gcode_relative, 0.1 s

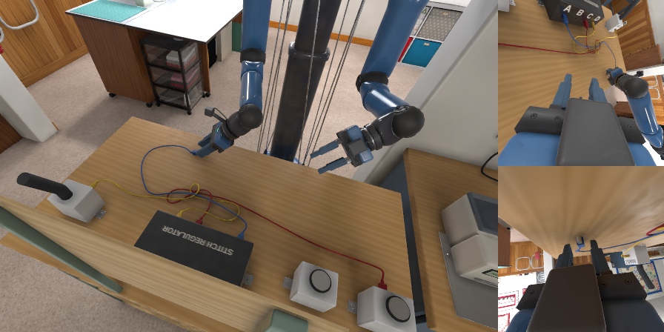R 402 -331 31, 10 -71 -70, 99 15 -1, 36. L 503 36 169, 29 -78 -55, -56 -61 56, 36. Base. Camera 940 -109 632, -64 -6 -77, -17 98 6

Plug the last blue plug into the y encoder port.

T1 G91 G1 X0.7 Y-1.4 Z-3.0
